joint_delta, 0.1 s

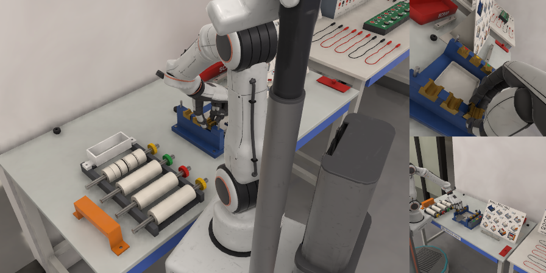R joints 33 -1 133 -68 57 94, 350 -340 913, -1 -3 -100, -26 -97 3, 24, tips 21 44 176, 33 89 178, 9 89 177, -14 62 80, -32 59 72. Torso joints 470. Base. Camera -212 651 1762, 39 -67 -63, -86 -50 0

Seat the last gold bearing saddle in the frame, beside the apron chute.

R499507504495493513485t500513497i500493498m499494498r500500500l501500500 B500500500
